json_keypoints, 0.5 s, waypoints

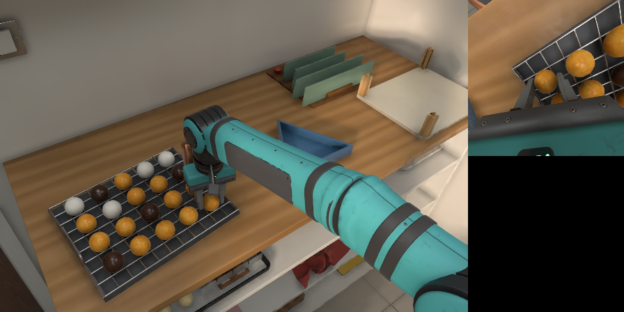R 529 54 40, 0 0 -100, 15 99 0, 43. Camera -27 336 781, 62 -38 -69, -51 -86 2
{"arm": {"points": [529.6, 53.7, 160.2, 524.6, 22.6, 40.3, 534.0, 84.5, 40.2]}}

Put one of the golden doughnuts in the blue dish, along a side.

{"arm": {"points": [532.9, -29.5, 208.1, 528.1, -60.1, 88.1, 536.9, 1.5, 88.2]}}
